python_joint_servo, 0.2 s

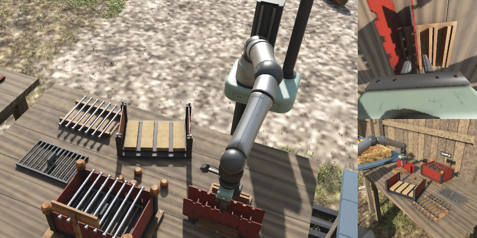R joints -19 66 -31 51 31 69 84, 735 85 82, 0 1 -100, -100 0 0, 28. Torso joints 581. Base. Camera 1513 185 1189, -69 -25 -68, -37 93 3
arm.servo_j([-0.339, 1.158, -0.544, 0.892, 0.538, 1.206, 1.461])
arm.gripper.move(0.028)
torso.move(0.581)
base.move(0.000, 0.000, 0.000)

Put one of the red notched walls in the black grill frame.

arm.gripper.move(0.000)
